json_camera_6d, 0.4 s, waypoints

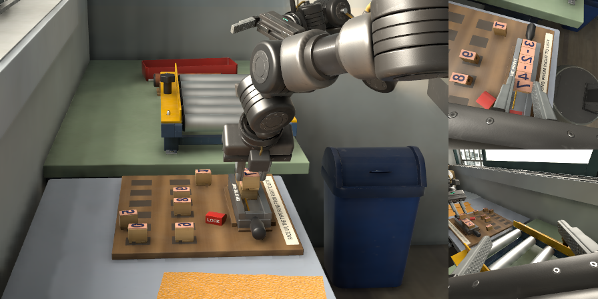R 69 -259 1616, -71 34 -62, -69 -51 51, 110. L 47 41 1203, -7 54 84, 100 -1 9, 29. Base. Camera 512, 2 -94 -33
{"right": {"position": [0.069, -0.259, 1.616], "rotation": [0.142, -0.791, -0.595, -0.692, -0.509, 0.512], "gripper": 0.110}, "left": {"position": [0.047, 0.041, 1.203], "rotation": [-0.056, -0.843, 0.535, 0.996, -0.009, 0.091], "gripper": 0.029}, "base": [0.000, 0.000, 0.000]}

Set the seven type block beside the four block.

{"right": {"position": [0.069, -0.258, 1.616], "rotation": [0.142, -0.791, -0.595, -0.692, -0.509, 0.512], "gripper": 0.110}, "left": {"position": [0.046, 0.059, 1.210], "rotation": [-0.057, -0.843, 0.535, 0.996, -0.009, 0.092], "gripper": 0.019}, "base": [0.000, 0.000, 0.000]}
